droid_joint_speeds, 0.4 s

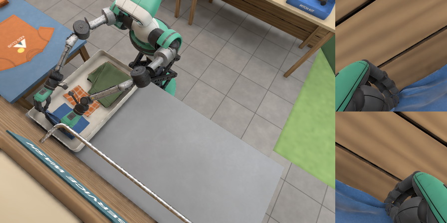R joints 105 15 -119 43 57 -11 69, 840 -104 134, 50 21 -84, 85 8 53, 0, tips 15 49 120, 20 59 126, 3 56 125, -12 51 121, -27 53 109. L joints 108 11 -119 47 52 -29 82, 823 76 133, 45 -12 -89, -89 -9 -44, 0, tips 16 -43 123, 21 -57 125, 4 -57 125, -12 -52 121, -28 -54 109. Torso joints 194. Base. Camera 749 725 1234, -34 -23 -91, -66 75 6

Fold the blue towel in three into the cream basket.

[-0.09, -0.07, 0.14, -0.18, -0.25, 0.07, 0.09, 1.00, 0.000, 0.000, 0.000, 0.000, 0.000, 0.000, 0.000, 0.000, 0.000, 0.000, 0.000, 0.000, 0.000, 0.000, 0.000, -0.06, -0.11, 0.03, -0.27, 0.13, 0.09, -0.19, 1.00, 0.000, 0.000, 0.000, 0.000, 0.000, 0.000, 0.000, 0.000, 0.000, 0.000, 0.000, 0.000, 0.000, 0.000, 0.000, 0.000, 0.000, 0.000, 0.000]
